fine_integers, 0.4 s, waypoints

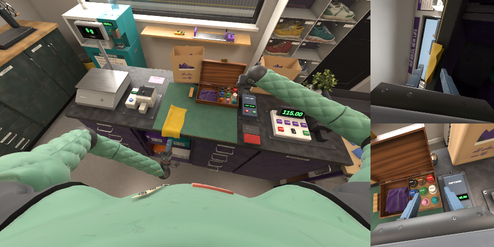R 791 -373 1075, 56 -11 -82, -20 -98 0, 59. L 504 102 849, 84 -19 50, 49 -11 -86, 43. Base. Head 0 58. Camera 132 -3 1680, 53 0 -85, 0 -100 0
79080,-37322,107525,29308,-2938,9195,5895,50385,10187,84884,-7408,9219,-16030,4295,0,0,0,-22,10103

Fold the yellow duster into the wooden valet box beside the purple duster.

79070,-37319,107513,29311,-2938,9193,5895,51862,9948,85043,-7418,9233,-16028,4295,-1,-4,0,-23,10101
